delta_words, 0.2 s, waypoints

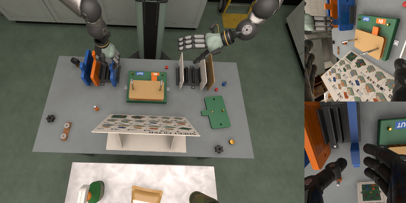R -198 729 498, 0 100 0, 100 0 -2, 27, tips 0 -23 145, 23 22 147, 0 21 146, -23 22 146. L 182 612 477, -78 63 2, 63 78 -3, 126, tips 0 76 145, 23 -74 147, 0 -74 146, -23 -74 147. Base. Camera 906, 2 93 37, 100 -3 0

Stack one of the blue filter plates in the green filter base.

R right 1 down 14 tipaway 0 open 1t500500500i500500500m500500500r500501500 L right 0t500500500i500500499m500500500r500500500 B500500500
